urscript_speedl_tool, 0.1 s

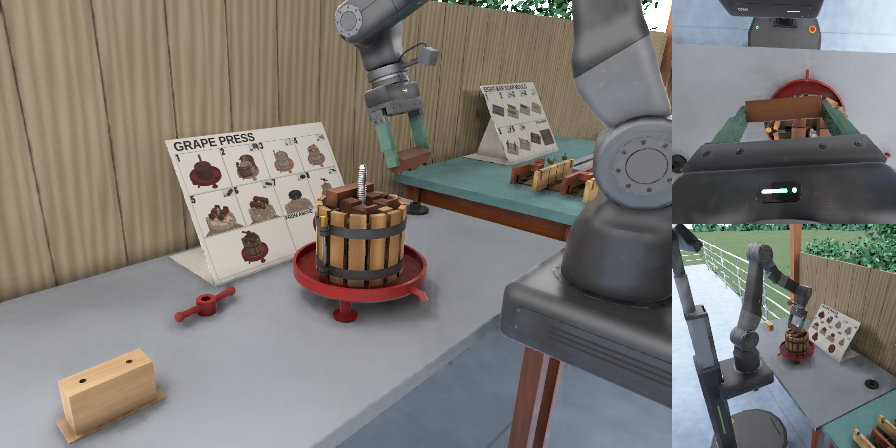R 130 172 844, 29 94 -21, -61 1 -79, 97. Base. Camera 440, 1 34 94, 100 -2 0

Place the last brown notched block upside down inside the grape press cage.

speedl(in_tool([-0.070, 0.137, 0.020, -0.13, 0.59, 0.27]), a=5)
rq_move(53)
set_base([0.000, 0.000, 0.00])
